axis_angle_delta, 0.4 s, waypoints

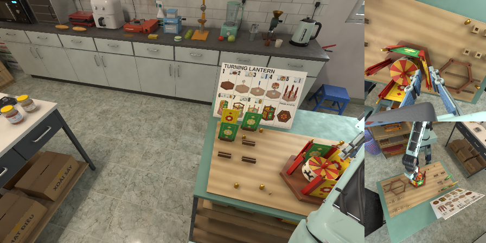R 511 -340 179, -1 0 -100, 50 -86 0, 24. Base. Camera -1 155 720, 68 17 -71, 25 -97 0

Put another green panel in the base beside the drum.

position: 1.8 8.4 4.3; rotation: 0.01 -0.01 1.00 11.6; gripper: 2.8
